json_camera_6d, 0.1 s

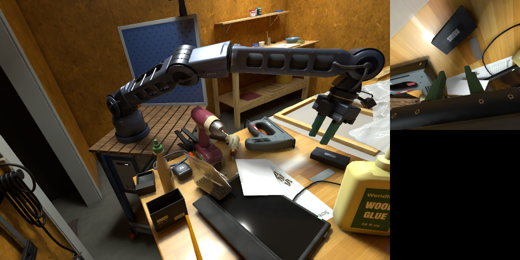R 391 21 615, -20 88 44, 16 47 -87, 40. Camera 1396, -14 -86 -49
{"arm": {"position": [0.391, 0.021, 0.615], "rotation": [0.967, 0.100, 0.236, 0.163, 0.473, -0.866], "gripper": 0.040}}

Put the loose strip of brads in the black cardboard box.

{"arm": {"position": [0.410, 0.057, 0.595], "rotation": [0.897, 0.045, 0.441, 0.385, 0.410, -0.827], "gripper": 0.040}}
